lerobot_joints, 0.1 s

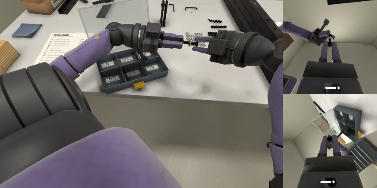R joints 66 -6 -44 71 -106 62 -102, 427 192 165, 6 90 -43, -44 -36 -82, 14. L joints -1 53 16 104 -46 50 93, 395 237 164, 64 -77 0, 76 62 21, 12. Torso joints 257. Camera 109 56 404, 34 41 -85, 76 -65 0
{"right_j1.pos": 65.7, "right_j2.pos": -6.2, "right_j3.pos": -43.6, "right_j4.pos": 71.2, "right_j5.pos": -106.0, "right_j6.pos": 62.2, "right_j7.pos": -102.4, "right_grip.pos": 20, "left_j1.pos": -1.3, "left_j2.pos": 52.9, "left_j3.pos": 16.4, "left_j4.pos": 104.3, "left_j5.pos": -45.5, "left_j6.pos": 49.9, "left_j7.pos": 93.3, "left_grip.pos": 17, "t1.pos": 257.3}

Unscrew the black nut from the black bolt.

{"right_j1.pos": 65.7, "right_j2.pos": -6.3, "right_j3.pos": -43.6, "right_j4.pos": 71.2, "right_j5.pos": -106.0, "right_j6.pos": 62.3, "right_j7.pos": -102.5, "right_grip.pos": 0, "left_j1.pos": -4.1, "left_j2.pos": 59.1, "left_j3.pos": 13.6, "left_j4.pos": 104.3, "left_j5.pos": -36.5, "left_j6.pos": 45.8, "left_j7.pos": 115.0, "left_grip.pos": 5, "t1.pos": 257.3}
